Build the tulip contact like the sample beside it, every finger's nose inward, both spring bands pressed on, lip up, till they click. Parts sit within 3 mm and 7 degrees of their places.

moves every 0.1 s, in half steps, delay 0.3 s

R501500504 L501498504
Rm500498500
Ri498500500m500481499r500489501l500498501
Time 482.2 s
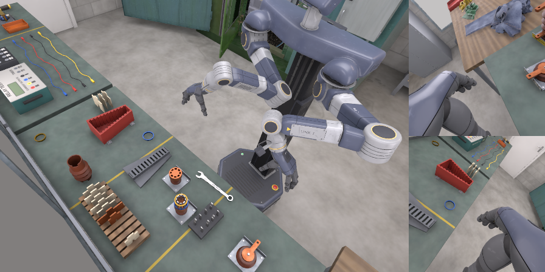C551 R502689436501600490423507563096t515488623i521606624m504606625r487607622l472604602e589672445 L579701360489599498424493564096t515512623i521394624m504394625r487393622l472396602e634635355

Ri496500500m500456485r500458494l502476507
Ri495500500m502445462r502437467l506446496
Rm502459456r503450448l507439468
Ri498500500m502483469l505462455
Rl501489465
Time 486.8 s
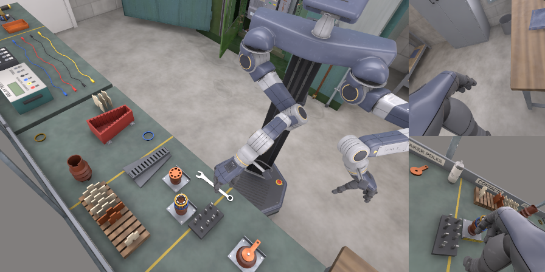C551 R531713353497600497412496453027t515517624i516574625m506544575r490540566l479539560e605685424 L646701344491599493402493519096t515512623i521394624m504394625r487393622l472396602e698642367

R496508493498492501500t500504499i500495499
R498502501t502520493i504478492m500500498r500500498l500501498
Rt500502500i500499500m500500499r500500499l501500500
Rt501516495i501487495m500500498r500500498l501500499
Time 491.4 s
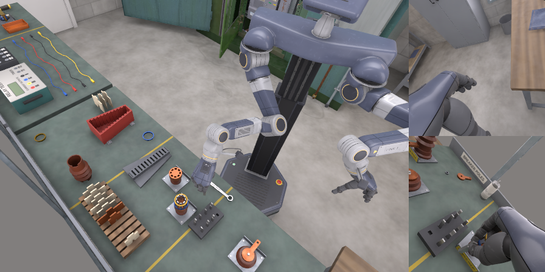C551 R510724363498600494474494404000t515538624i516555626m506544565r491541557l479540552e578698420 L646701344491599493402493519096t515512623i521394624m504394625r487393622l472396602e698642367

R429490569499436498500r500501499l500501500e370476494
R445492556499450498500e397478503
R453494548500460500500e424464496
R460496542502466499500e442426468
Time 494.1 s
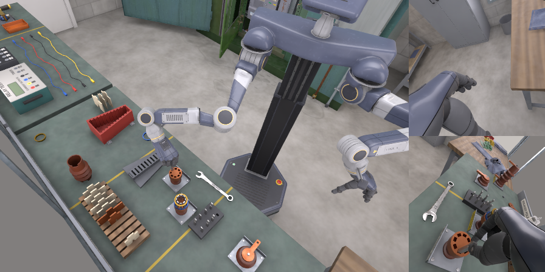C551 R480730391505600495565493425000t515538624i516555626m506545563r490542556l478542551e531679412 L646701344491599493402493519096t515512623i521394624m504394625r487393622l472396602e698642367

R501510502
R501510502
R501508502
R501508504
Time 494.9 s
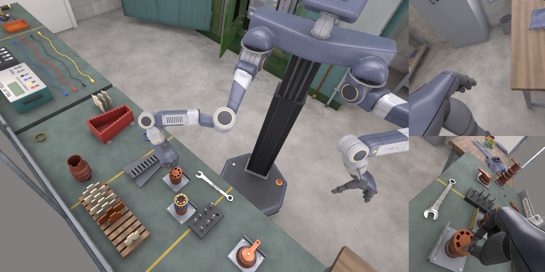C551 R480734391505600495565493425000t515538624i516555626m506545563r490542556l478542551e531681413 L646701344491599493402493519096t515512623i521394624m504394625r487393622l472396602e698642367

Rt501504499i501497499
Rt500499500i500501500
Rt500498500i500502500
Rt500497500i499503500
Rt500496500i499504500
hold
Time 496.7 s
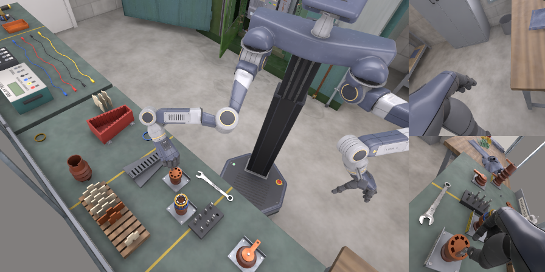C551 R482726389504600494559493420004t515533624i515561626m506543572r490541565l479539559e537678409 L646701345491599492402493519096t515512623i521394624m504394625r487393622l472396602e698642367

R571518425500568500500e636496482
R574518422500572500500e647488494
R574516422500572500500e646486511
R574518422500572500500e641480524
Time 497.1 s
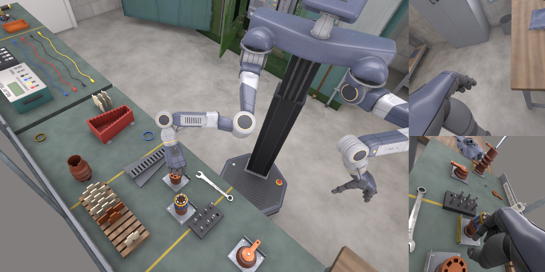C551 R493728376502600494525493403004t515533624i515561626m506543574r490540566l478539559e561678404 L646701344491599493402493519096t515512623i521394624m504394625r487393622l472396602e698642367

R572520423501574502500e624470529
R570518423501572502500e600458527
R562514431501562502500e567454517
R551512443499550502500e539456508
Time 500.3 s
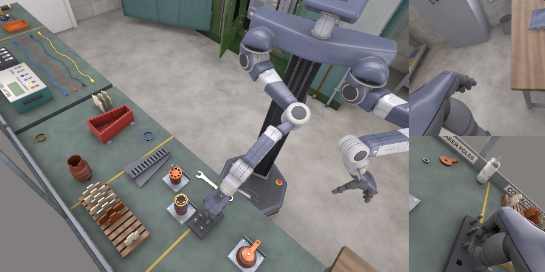C551 R525746340495600496425493434000t515537624i516554625m506543571r490540563l479539557e599670412 L646701344491599493402493519096t515512623i521394624m504394625r487393622l472396602e698642367

R499436502e511462495
R495430505500502500500t502511497m500500497r500501497l500501498e509458494
R489438513500504500500e507466496
R481454522500510500500m500500497l500501498e503478497
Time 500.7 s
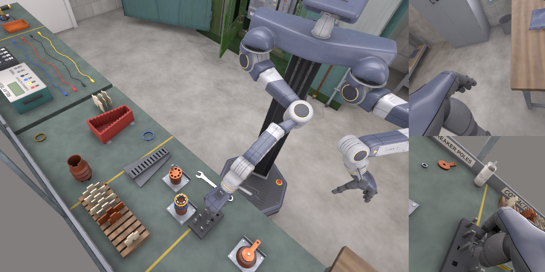C551 R525737340495600496425493434000t515538623i516554626m506544567r490540560l479540554e602665411 L647701344491599493402493519096t515512623i521394624m504394625r487393622l472396602e698642367

R471466531500514500500r499501498l500501498
R458474544500520500500
R445480558500526500500m500501499r500501499l500501499
R435482567500530500500e487496491
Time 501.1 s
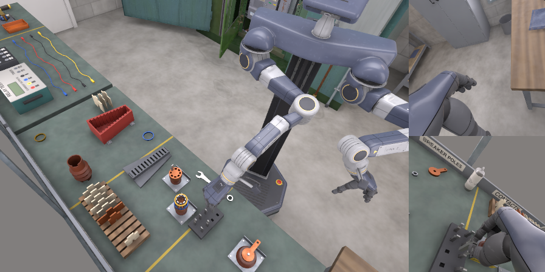C551 R522727343494600496421493438000t515538624i516554626m507544565r490541557l479541552e603660411 L647701344491599493402493519096t515512623i521394624m504394625r487393622l472396602e698642367

R429480575500534500500m500501499r500502500e480494487
R428480577500536500500e477494485
R426480578500534500500
R426480578500534500500
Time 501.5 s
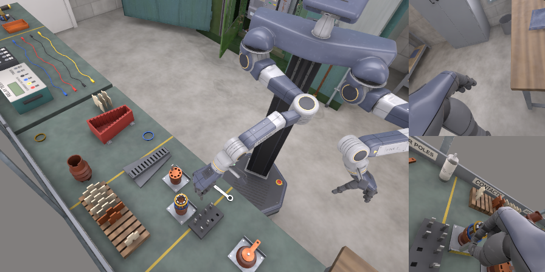C551 R508722358494600497409493459000t515538624i516554626m507545563r490542556l478542551e601658409 L646701344491599493402493519096t515512623i521394624m504394625r487393622l472396602e698642367

R428480577500536500500e462504481
R432482572500534500500e457500480
R439482564500530500500e458502482
R449490555501524502500e465504487
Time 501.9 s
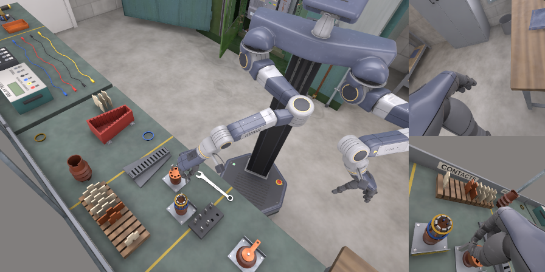C551 R494718372493600499402493481000t515538624i516554626m507545563r490543556l478542551e596658407 L646701344491599493402493519096t515512623i521394624m504394625r487393622l472396602e698642367

R462500543501518502500
R473514530500512500500
R482528519500508500500
R490540511
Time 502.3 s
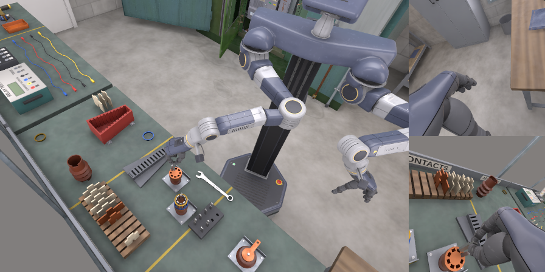C551 R481716386493600500400493503000t515538624i516554626m507545563r490543556l478542551e587658403 L646701344491599493402493519096t515512623i521394624m504394625r487393622l472396602e698642367

R496546507500502500500
R499542504
R499530502e494514502
R499516502
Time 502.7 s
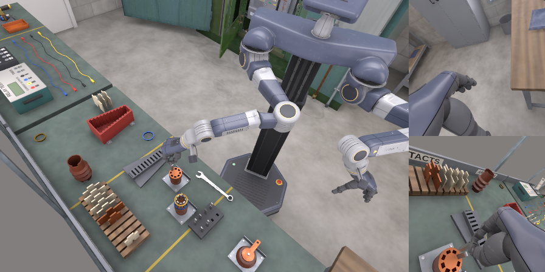C551 R478723388493600501400493507000t515538624i516554626m507545563r490543556l478542551e584661402 L646701344491599493402493519096t515512623i521394624m504394625r487393622l472396602e698642367

R501506502
hold
hold
hold
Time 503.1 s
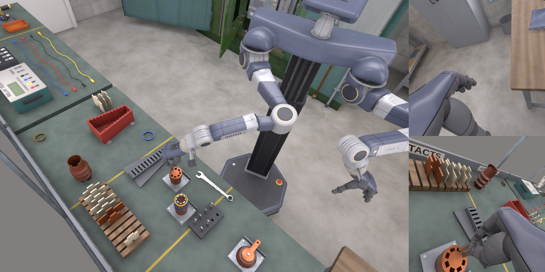C551 R478729388493600501401493507000t515538624i516554626m507545563r490543556l478542551e583665403 L646701344491599493402493519096t515512623i521394624m504394625r487393622l472396602e698642367

R501500502501502504500
R502502501503504510500
R504504499501504510500
R502504501
R501504502
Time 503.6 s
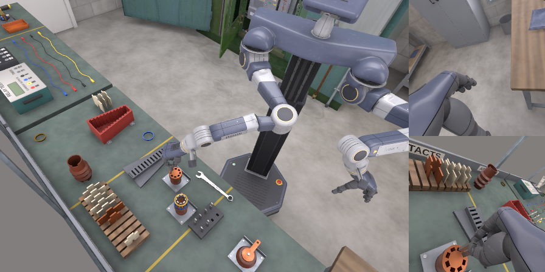C551 R478729388491600501401491508000t515538624i516554626m507545563r490543556l478542551e585668404 L646701344491599493402493519096t515512623i521394624m504394625r487393622l472396602e698642367

R499506504
R499508504
R499510502
R499510502
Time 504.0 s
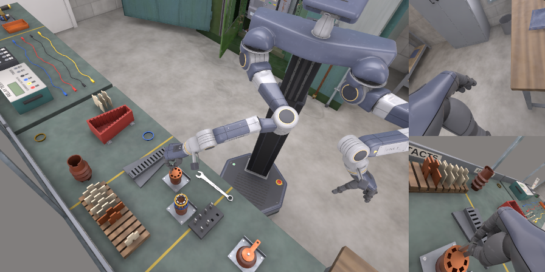C551 R479730388487599502401487509000t515538624i516554626m507545563r490543556l478542551e586670405 L647701344491599493402493519096t515512623i521394624m504394625r487393622l472396602e698642367

R499510502t503511497
R499510502
R499510502
hold
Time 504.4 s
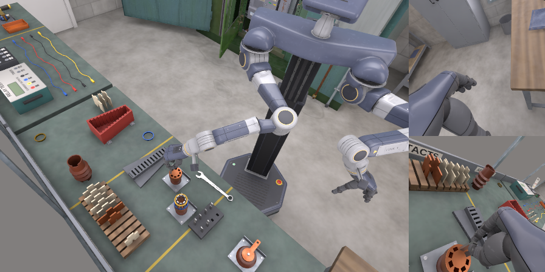C551 R479732388487599502401487509000t515538624i516554626m507545563r490543556l478542551e586671406 L646701344491599493402493519096t515512623i521394624m504394625r487393622l472396602e698642367

R501502504
hold
hold
hold
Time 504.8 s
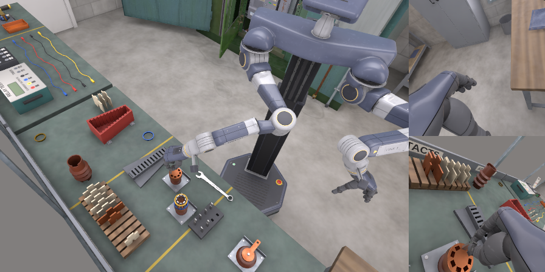C551 R479734388487599502401487509000t516538624i516554626m507545563r490543556l478542551e586672406 L646701344491599493402493519096t515512623i521394624m504394625r487393622l472396602e698642367

hold
hold
R499500502
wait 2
Rt501507497i501492497
Rt500502499i500498499
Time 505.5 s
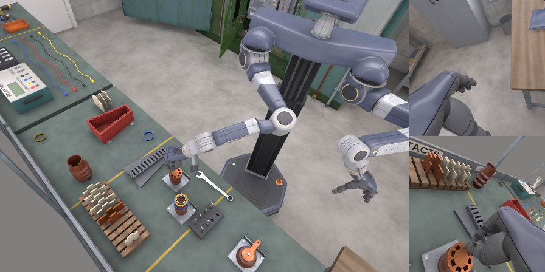C551 R479734388487599502401487509000t516537624i516554626m507545563r490543556l478542551e586672406 L646701344491599493402493519096t515512623i521394624m504394625r487393622l472396602e698642367

Rt500499500i500501500
Rt500498500i500502500
Rt500497500i500503500
Rt500496500i499505500m500500501
Rm500501504r500500503l500500503
Rt500499500m500500505r500498506l501498505
R501496502m500499508r500496505l501497505
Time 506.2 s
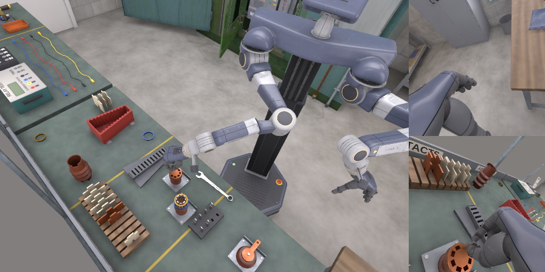C551 R479734388487599502401487509002t515534624i516558626m507545563r490543556l478542551e586673406 L646701344491599493402493519096t515512623i521394624m504394625r487393622l472396602e698642367

R501482502r500498505l500498504e501486496
R502468499m500500502r500498503l500499504e502478493
R507464494500496500500m500500502r500501503l500500502e507476494
R512466484500492500500r500500502l501500502
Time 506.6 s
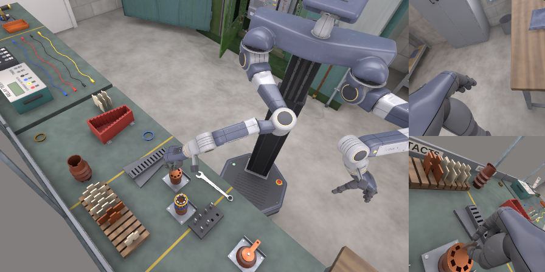C551 R479733388487599502401487509005t515533624i515561626m507544570r490540562l479539556e586672406 L646701344491599493402493519096t515512623i521394624m504394625r487393622l472396602e698642367

R522476473500486500500
R533490460499480498500m499500501r500500501
R545502442499474498500
R555508427501468498500e525488508
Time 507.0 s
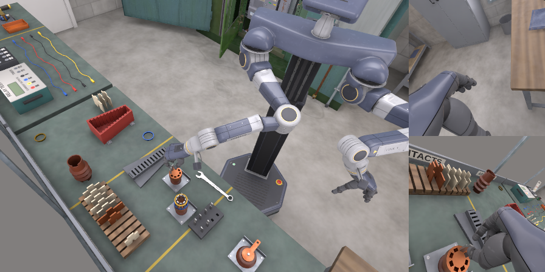C551 R482726384487599501401487503005t515533624i515561626m507544573r490540565l479539559e589667405 L646701344491599493402493519096t515512623i521394624m504394625r487393622l472396602e698642367

R562510421501464498500
R565510418499462496500
R565514416499462496500
R565516416499462496500e507494502
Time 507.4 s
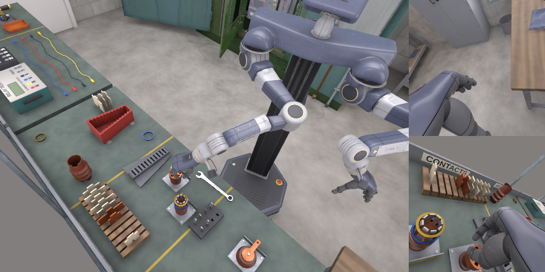C551 R494727369489599499403489480005t515533624i515561626m506544574r490540566l479539560e595664407 L647701344491599493402493519096t515512623i521394624m504394625r487393622l472396602e698642367

R563520419499462498500e502496499
R560524422499464498500e495502497
R552526432499470498500e491506496
R541526445499476498500
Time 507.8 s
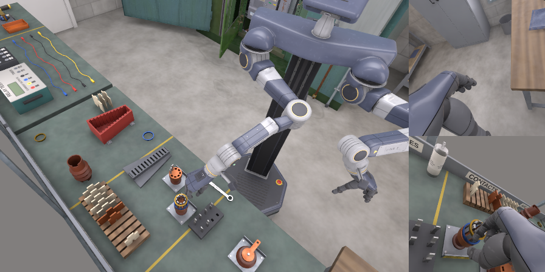C551 R506730352492600497410491457005t515533624i515561626m506544574r490540566l479539560e597664408 L647701344491599493402493519096t515512623i521394624m504394625r487393622l472396602e698642367

R529528463499482498500
R519530478499488498500
R510534489499494498500
R505534495
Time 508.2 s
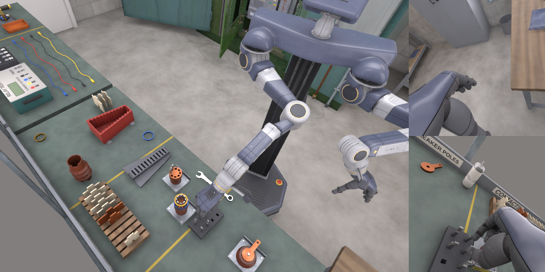C551 R518737337494600496422493437005t515533624i515561626m506544574r490540566l479539560e595666408 L647701344491599493402493519096t515512623i521394624m504394625r487393622l472396602e698642367

R502530499500498500500
R501522502
R499512504
hold
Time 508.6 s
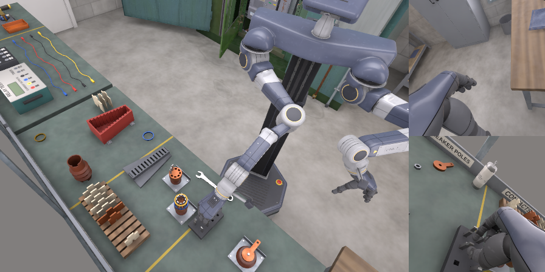C551 R520744335495600496424493435005t515533624i515561626m506544574r490540566l479539560e593670408 L646701344491599493402493519096t515512623i521394624m504394625r487393622l472396602e698642367

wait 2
R499498502
Ri500498499
Rt500504500i501493499
Ri501494500
Rt500504500
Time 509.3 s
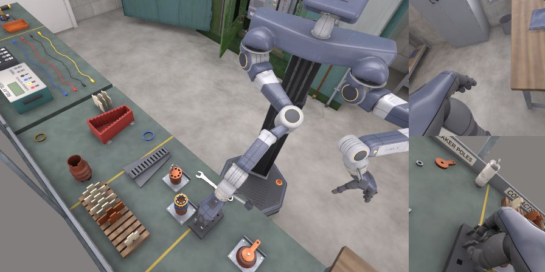C551 R520746335495600496425493435004t515533624i515560626m506544574r490540566l479539560e593671409 L647701344491599493402493519096t515512623i521394624m504394625r487393622l472396602e698642367

Rt500504500i501495500
Rt500502499i501496498
Rt500506498i501492497m501499499r500500498l500500498
Rt501511496i502489495m501500497r500500497l500500497
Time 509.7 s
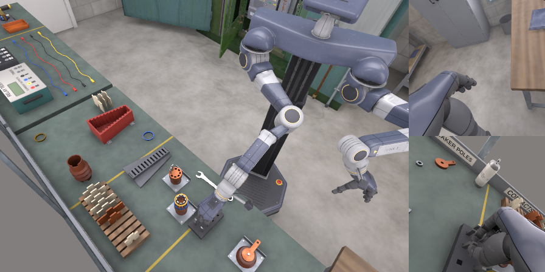C551 R520746335495600496425493435000t515536625i516556626m506544574r490540566l479539560e593671409 L647701344491599493402493519096t515512623i521394624m504394625r487393622l472396602e698642367

Rl501500497
R499488502t501511496m500500497r500500497l501501497
R499470502m500500497r500500497e505478497
R499448504i501489496m500500497l500500498e508464492
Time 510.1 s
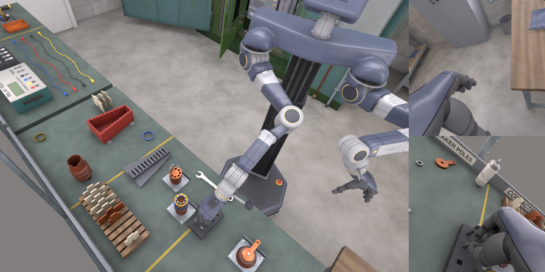C551 R520746335495600496425493435000t515537624i517554625m507544571r490540563l479539557e593671409 L646701344491599493402493519096t515512623i521394624m504394625r487393622l472396602e698642367

R501432504t501510497m500500497r500500497l500500498e513458494
R496428509e511460495
R488436516t502510497m500500497r500501497l500501498e510464497
R475450530e502462493
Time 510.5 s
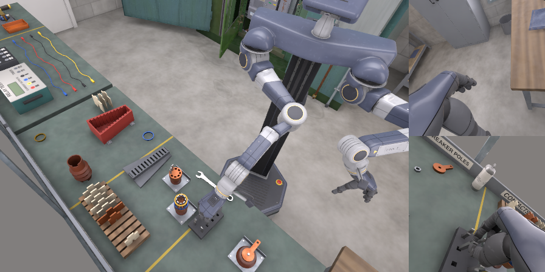C551 R520736335495600496425493435000t515538624i517554625m507544568r490540560l479540554e595665408 L646701344491599493402493519096t515512623i521394624m504394625r487393622l472396602e698642367

R466460544
R454466560m500501498r499501499l500501499
R444468575
R434468584
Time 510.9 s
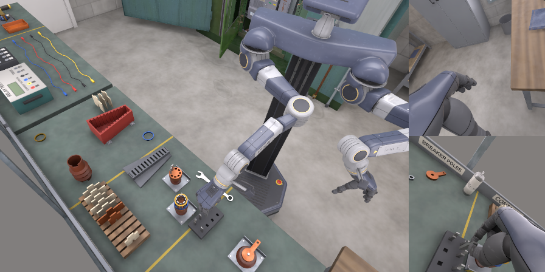C551 R515725341495600496425493435000t515537624i517554625m507544565r491541557l479541552e597656407 L647701344491599493402493519096t515512623i521394624m504394625r487393622l472396602e698642367

R430472587m500500499r500501499l500501499e471478485
R431478589e462486483
R431484591e456502483
R432486587e450508482
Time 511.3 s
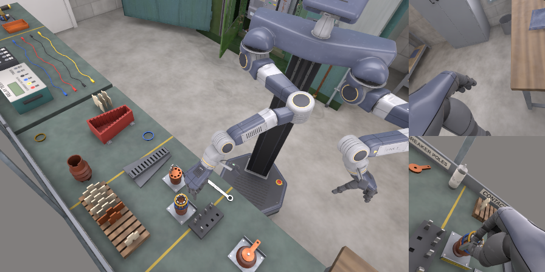C551 R502718357495600495424493435000t515537624i517554625m507545563r490542557l478542551e593650404 L646701344491599493402493519096t515512623i521394624m504394625r487393622l472396602e698642367

R435488582e448508483
R446494570e451508486
R459502555e454508490
R471516539
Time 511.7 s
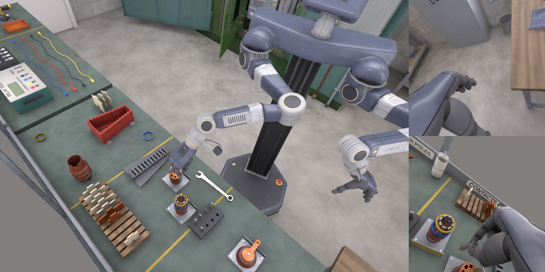C551 R487715376495600496425493435000t515537624i517554625m507545563r490542556l478542551e583651401 L646701344491599493402493519096t515512623i521394624m504394625r487393622l472396602e698641367

R481530528
R490540515
R496548507
R499546504
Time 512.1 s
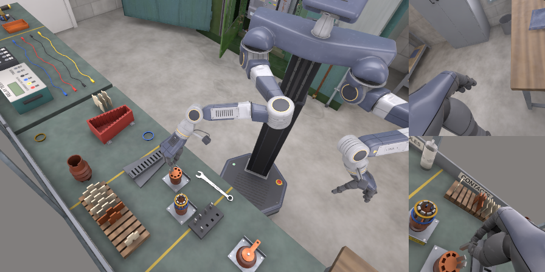C551 R480718384495600496425493435000t515537624i517554625m507545563r490542556l478542551e575654399 L646701344491599493402493519096t515512623i521394624m504394625r487393622l472396602e698642367

R501534504e497520503
R501520502e496508501
hold
hold
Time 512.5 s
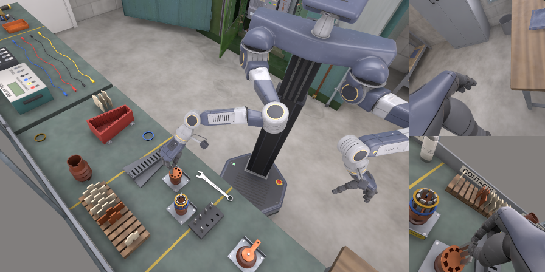C551 R480727385495600496425493435000t515537624i517554625m507545563r490542556l478542551e574660400 L646701344491599493402493519096t515512623i521394624m504394625r487393622l472396602e698642367

hold
hold
hold
R501498502
hold
R501498502
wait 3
R501500502
R501504502
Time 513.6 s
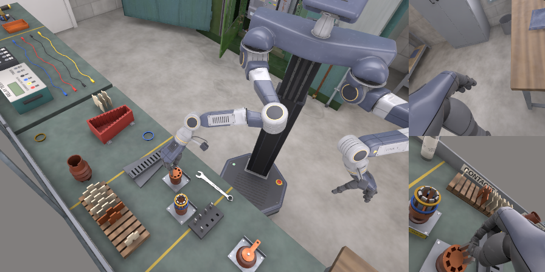C551 R480729385495600496425493435000t515537624i517554625m507545563r490542556l478542551e574661400 L646701344491599493402493519096t515512623i521394624m504394625r487393622l472396602e698642367

R501506502
R499506504
R499506504
R501506504
R501508502
R499510502
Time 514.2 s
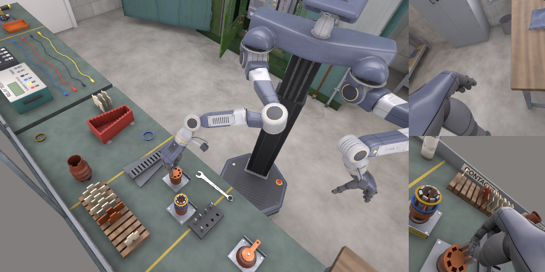C551 R480730385495600496425493435000t515537624i517554625m507545563r490542556l478542551e574662400 L646701344491599493402493519096t515512623i521394624m504394625r487393622l472396602e698642367

R499510502
R501510502
R501510502
R499508502
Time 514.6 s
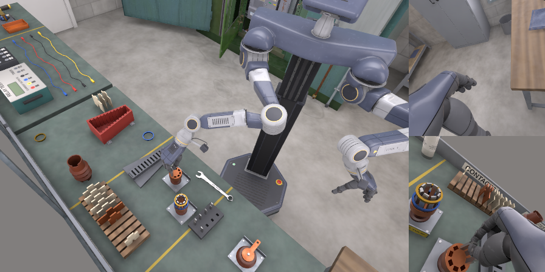C551 R480732385495600496425493435000t515537624i517554625m507545563r490542556l478542551e574664400 L646701344491599493402493519096t515512623i521394624m504394625r487393622l472396602e698642367

R499504502
hold
hold
Rt502508498i501493498
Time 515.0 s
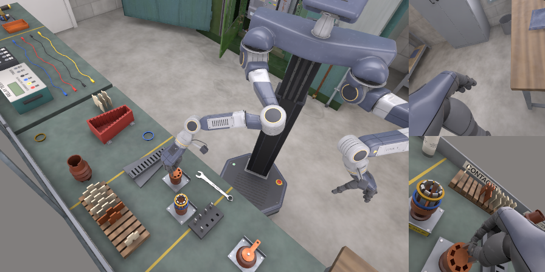C551 R480734385495600496425493435000t515537624i517554625m507545563r490542556l478542551e574665401 L646701344491599493402493519096t515512623i521394624m504394625r487393622l472396602e698642367

Rt500502499i500498499
Rt500499500i500501500
Rt500497500i500502500
Rt500497500i500503500
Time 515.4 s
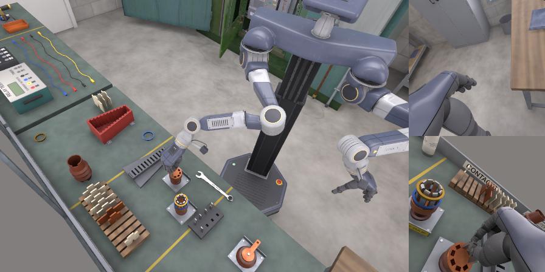C551 R480734385495600496425493435000t516537624i516554626m507545563r490542556l478542551e574665401 L646701344491599493402493519096t515512623i521394624m504394625r487393622l472396602e698642367

Rt500497500
Rt500499500i499504500m500500502r500499502l500499501
Rm500499505r500499504l500499502
R501496504m500497506l501498505
